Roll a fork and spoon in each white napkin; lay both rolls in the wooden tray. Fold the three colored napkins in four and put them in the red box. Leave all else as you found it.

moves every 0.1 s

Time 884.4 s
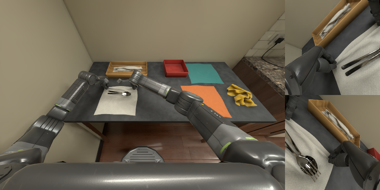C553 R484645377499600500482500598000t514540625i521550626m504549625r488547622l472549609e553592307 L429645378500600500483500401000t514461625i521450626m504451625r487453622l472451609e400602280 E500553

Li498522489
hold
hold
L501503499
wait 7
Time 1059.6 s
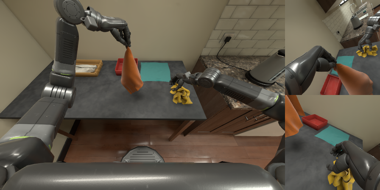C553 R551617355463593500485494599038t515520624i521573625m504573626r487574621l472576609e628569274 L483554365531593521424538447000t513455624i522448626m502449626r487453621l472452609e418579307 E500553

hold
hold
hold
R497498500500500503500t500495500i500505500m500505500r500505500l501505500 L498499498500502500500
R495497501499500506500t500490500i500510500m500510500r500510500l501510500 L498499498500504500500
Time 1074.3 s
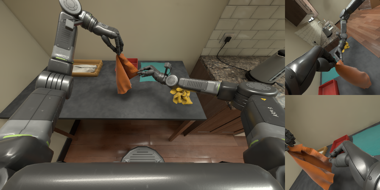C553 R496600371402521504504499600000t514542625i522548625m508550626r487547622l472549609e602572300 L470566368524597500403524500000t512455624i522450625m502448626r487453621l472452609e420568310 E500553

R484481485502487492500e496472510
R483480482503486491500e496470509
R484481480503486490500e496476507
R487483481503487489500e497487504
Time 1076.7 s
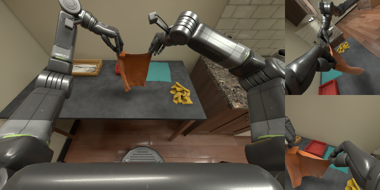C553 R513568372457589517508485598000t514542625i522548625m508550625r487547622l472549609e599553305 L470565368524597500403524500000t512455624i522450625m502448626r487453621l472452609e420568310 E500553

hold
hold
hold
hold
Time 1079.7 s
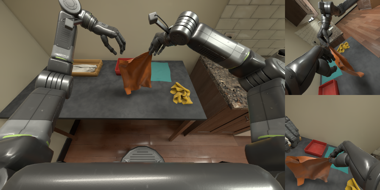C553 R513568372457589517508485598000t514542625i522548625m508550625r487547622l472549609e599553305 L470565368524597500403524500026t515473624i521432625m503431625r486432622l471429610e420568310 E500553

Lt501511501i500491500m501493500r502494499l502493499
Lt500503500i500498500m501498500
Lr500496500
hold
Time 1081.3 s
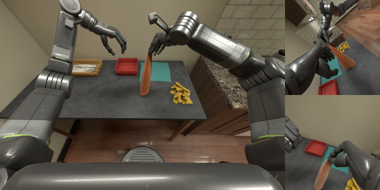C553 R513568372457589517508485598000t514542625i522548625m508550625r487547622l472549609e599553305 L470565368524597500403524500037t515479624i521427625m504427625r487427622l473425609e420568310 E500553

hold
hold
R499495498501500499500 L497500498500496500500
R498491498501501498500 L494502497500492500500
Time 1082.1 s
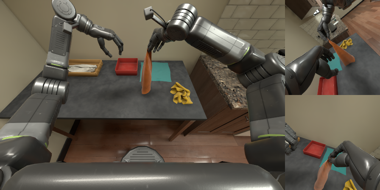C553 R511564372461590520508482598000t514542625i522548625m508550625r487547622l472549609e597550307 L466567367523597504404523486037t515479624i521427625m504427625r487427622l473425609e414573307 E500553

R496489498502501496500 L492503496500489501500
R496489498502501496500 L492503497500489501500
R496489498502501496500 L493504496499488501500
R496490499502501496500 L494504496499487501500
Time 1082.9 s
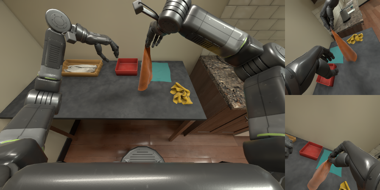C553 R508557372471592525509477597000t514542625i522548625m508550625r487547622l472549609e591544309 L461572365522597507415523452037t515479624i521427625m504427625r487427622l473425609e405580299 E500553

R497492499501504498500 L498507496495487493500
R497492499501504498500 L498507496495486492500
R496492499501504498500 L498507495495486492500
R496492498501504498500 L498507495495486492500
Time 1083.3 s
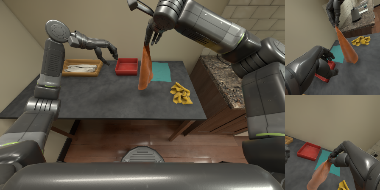C553 R507555372475593528514475596000t514542625i522548625m508550625r487547622l472549609e588541311 L460575363531595506428528436037t515479624i521427625m504427625r487427622l473425609e403586295 E500553

R496491498502504498500 L498507495495486492500
R497492498502504498500 L498508495495486492500
R497493498501504497500 L498509495495486492500
R497493499501504497500 L499509495494485492500
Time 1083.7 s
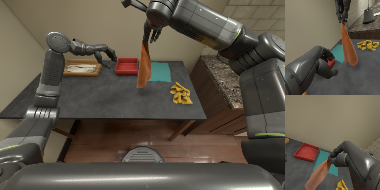C553 R505552372479593530518473595000t514542625i522548625m508550625r487547622l472549609e584539312 L459578362539592506443529423037t515479624i521427625m504427625r487427622l473425609e401592289 E500553

R497493499501504498500 L499509495494485492500
R497493499501504498500 L499509495494485492500
R498493498501504498500 L499510495495485492500
R497493498502504498500 L499510495495485492500
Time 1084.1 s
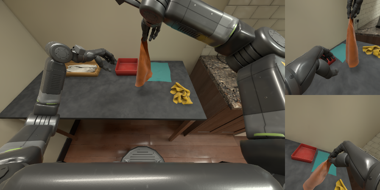C553 R504550372484593533522471593000t514542625i522548625m508550625r487547622l472549609e580536312 L459582361549587509466528410037t515479624i521427625m504427625r487427622l473425609e399598283 E500553

R498494498502504498500 L500510495495486492500
R498494499501504498500 L500509495495486492500
R498495499501504498500 L500509495495486492500
R498495499501504498500 L500509495495487492500
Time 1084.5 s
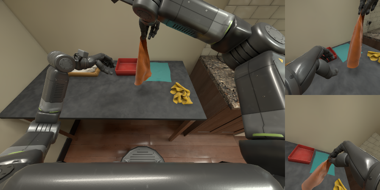C553 R503548373488593535526469591000t514542625i522548625m508550625r487547622l472549609e576534313 L459586359556582512485525404037t515479624i521427625m504427625r487427622l473425609e399603277 E500553

R499496498501504498500 L500509495495487493500
R499496498501504498500 L500509495495488493500
R499496498501503498500 L500509495495488494500
R499496499501503498500 L500508495496488494500
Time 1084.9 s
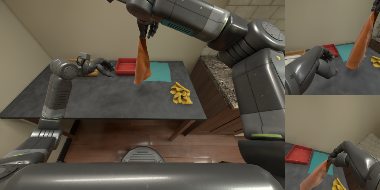C553 R502547372493593537530467590000t514542625i522548625m508550625r487547622l472549609e573532313 L458590358561577518506518402037t515479624i521427625m504427625r487427622l473425609e401608273 E500553

R499497499501503499500 L501508495496489494500
R500497499501503499500 L501508495496490494500
R500497498501503499500 L501507496496490494500
R500497498501503498500 L501507496496490495500
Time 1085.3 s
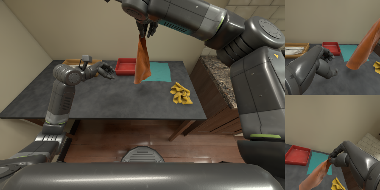C553 R502546372496592538533465588000t514542625i522548625m508550625r487547622l472549609e571531314 L458593357565572523521511403037t515479624i521427625m504427625r487427622l473425609e404612269 E500553

R499498499501503498500m497490495 L501507496497491495500
R500499499501503499500 L500507496497491495500
R500499499501503499500 L501506496497491495500
L501506496497491495500
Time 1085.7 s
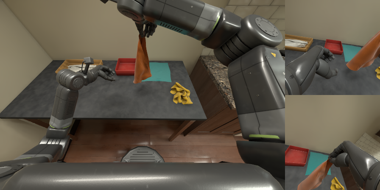C553 R501546373499592539536464586000t513543624i521548625m504549625r487547622l472549609e568530314 L458596356567569528534505406037t515479624i521427625m504427625r487427622l473425609e407616266 E500553

R500498499501502499500 L501506496497492496500
R501498498500502499500 L501506496497493496500
L501503498498495498500
hold
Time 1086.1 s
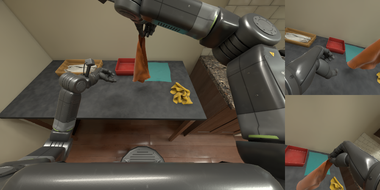C553 R501546372501592539537463585000t513543624i521548625m504549625r487547622l472549609e567530314 L458598355567567532542500409037t515479624i521427625m504427625r487427622l473425609e410619264 E500553

hold
hold
R501499499
hold
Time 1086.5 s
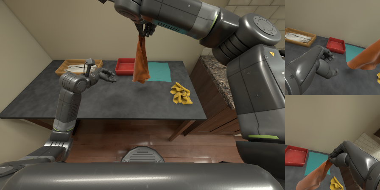C553 R501546372501592539537463585000t513543624i521548625m504549625r487547622l472549609e567530314 L458598355567567531542500409037t515479624i521427625m504427625r487427622l473425609e410619264 E500553

hold
hold
R502499499
R503499499e502497499 L503499499
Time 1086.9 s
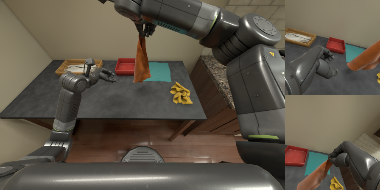C553 R501546373501592539537463586000t513543624i521548625m504549625r487547622l472549609e567530314 L458598355567567531542500409037t515479624i521427625m504427625r487427622l473425609e410619264 E500553

hold
hold
hold
hold
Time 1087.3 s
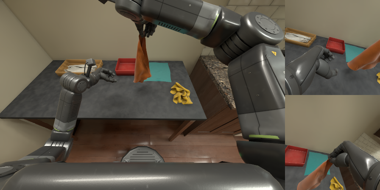C553 R501546373501592539537463586000t513543624i521548625m504549625r487547622l472549609e567529313 L459599355567567531542500409037t515479624i521427625m504427625r487427622l473425609e410619264 E500553

hold
hold
hold
hold
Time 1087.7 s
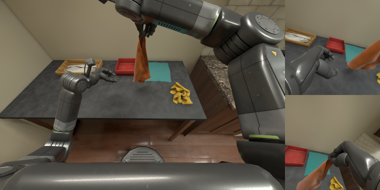C553 R501546373501592539537463585000t513543624i521548625m504549625r487547622l472549609e567529313 L459599355567567531542500409037t515479624i521427625m504427625r487427622l473425609e410619264 E500553

hold
hold
hold
hold
hold
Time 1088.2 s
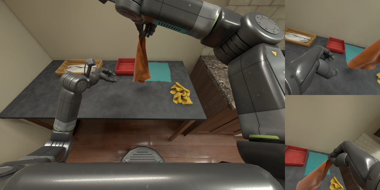C553 R501546373501592539537463585000t513543624i521548625m504549625r487547622l472549609e567529313 L459599355567567531542500409037t515479624i521427625m504427625r487427622l473425609e410619264 E500553

hold
hold
hold
hold
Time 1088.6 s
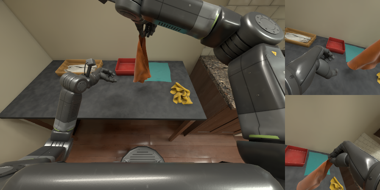C553 R501546373501592539537463585000t513543624i521548625m504549625r487547622l472549609e567529313 L459599355567567531542500409037t515479624i521427625m504427625r487427622l473425609e410619264 E500553

hold
hold
hold
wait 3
R503500499500502503500 L506501496500498499500
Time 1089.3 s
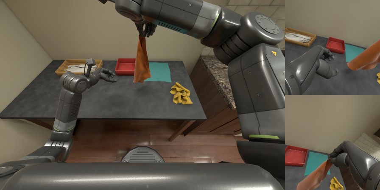C553 R501546373501592539537463585000t513543624i521548625m504549625r487547622l472549609e567529313 L459599355567567531542500409037t515479624i521427625m504427625r487427622l473425609e410619264 E500553

R504500500500504505500 L510503493500496499500
R505501501500505507500 L513505492501495499500
R505500501500506508500 L513504492501494499500
R505501501499506509500e504498499 L513505491501494499500
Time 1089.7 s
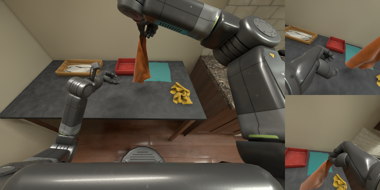C553 R502546373495592539545467583000t513543624i521548625m504549625r487547622l472549609e568531314 L462601353566566536548500412037t515479624i521427625m504427625r487427622l473425609e414622262 E500553

R504500500499506509500e503493498 L513505491501494499500
R505500500499506509500e505495498 L514506491501494499500
R505501501499507510500 L516506491501493498500
R506502502499507510500 L516506491501492498500
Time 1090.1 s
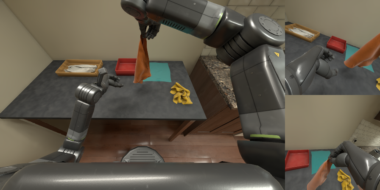C553 R503547374487591538556475579000t513543624i521548625m504549625r487547622l472549609e569530313 L468603350564564543555500417037t515479624i521427625m504427625r487427622l473425609e421626258 E500553

R506502502499508511500 L517507491502492498500
R506502501499508512500 L518507491502492499500
R506502501499508512500 L519506491502491498500e520507491
R506502501499508513500 L519506492501490498500e513504495
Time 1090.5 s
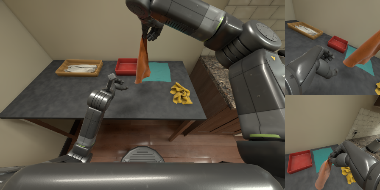C553 R505548375477589539567485573000t513544624i521548625m504549625r487547622l472549609e571533314 L474606348560561551565501424037t515479624i521427625m504427625r487427622l473425609e430630253 E500553

R506503501499509513500 L519506494501491498500e508502499
R506503501499510512500 L519506496501491498500e507501502
R506503501500511510500 L519506497502491498500e507501504
R505503501502513507500 L519505497502490499500e508500506
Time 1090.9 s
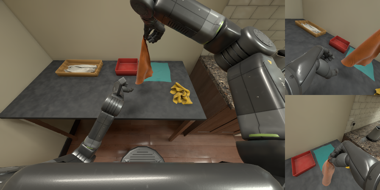C553 R507550376468585542579499562000t513544624i521548625m504549625r487547622l472549609e572536315 L482609346554558561575500434037t515479624i521427625m504427625r487427622l473425609e433630254 E500553

R504503501504514504500e494496500 L519505497502491499500e508499508
R503503501504515502500e492489499 L518504497502491498500e507498510
R503502501504515502500e492486498 L517504498502492498500e507499511
R502502500504514502500e491486498 L516504499502492499500e510499510
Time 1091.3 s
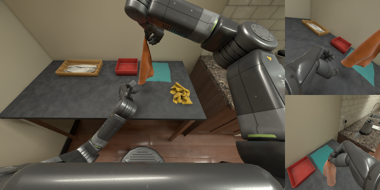C553 R508551378473582551588499547000t513544624i521548625m504549625r487547622l472549609e569533314 L488611346548556568582500442037t515479624i521427625m504427625r487427622l473425609e436630257 E500553

R503503500504513501500e491486498 L515504498502492499500e513500507
R503503500503513501500e490488498 L515503498502493499500e516500503
R503503500503512501500 L514503498502493499500e518501501
R503502500503511501500 L514502498502494499500
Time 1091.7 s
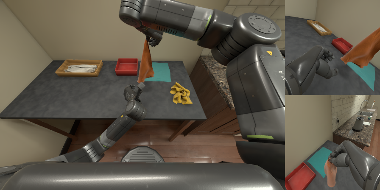C553 R510553379483578560596499529000t513544624i521548625m504549625r487547622l472549609e565529314 L494613346540553575588500452037t515479624i521427625m504427625r487427622l473425609e442630259 E500553

R502502501503510501500 L512502498502494499500
R502502501503510501500 L511502498501494499500
R502502500503510501500 L511502499501494499500
R502502500503509501500 L510501499501495499500
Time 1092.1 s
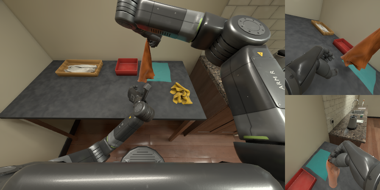C553 R511554379490575565599499516000t513544624i521548625m504549625r487547622l472549609e561530314 L498614346535551579591500459037t515479624i521427625m504427625r487427622l473425609e449630259 E500553

R502502500502508501500 L509500498502496499500
R501501499501505501500 L506500498
hold
hold
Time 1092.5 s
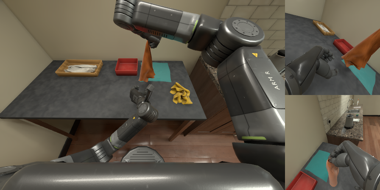C553 R512555380493575566599500510000t513544624i521548625m504549625r487547622l472549609e559531315 L500614346533550580593500462037t515479624i521427625m504427625r487427622l473425609e452630259 E500553

hold
R500499499
hold
hold
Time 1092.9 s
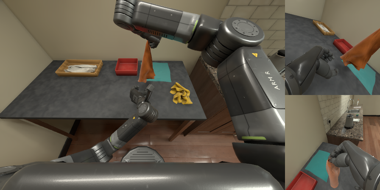C553 R512555380493575566599500510000t513544624i521548625m504549625r487547622l472549609e559531315 L500614346533550580592500462037t515479624i521427625m504427625r487427622l473425609e452630259 E500553

L500498499500499500500
hold
R499498499
hold
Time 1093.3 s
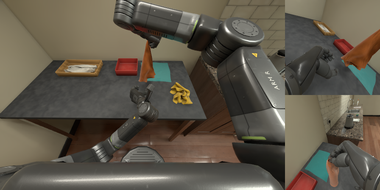C553 R512555380493575566599500510000t513544624i521548625m504549625r487547622l472549609e559531315 L500614346532550580593500463037t515479624i521427625m504427625r487427622l473425609e453630259 E500553

hold
hold
hold
hold
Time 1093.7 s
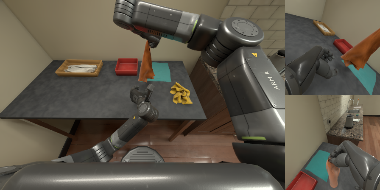C553 R511555380493575566599500510000t513544624i521548625m504549625r487547622l472549609e559531315 L500614346532550580593500463037t515479624i521427625m504427625r487427622l473425609e453630259 E500553

hold
hold
hold
hold
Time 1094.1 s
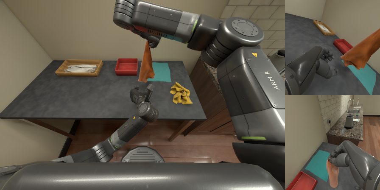C553 R511555380493575566599500510000t513544624i521548625m504549625r487547622l472549609e559531315 L500614346532550580593500463037t515479624i521427625m504427625r487427622l473425609e453630259 E500553

hold
hold
hold
hold
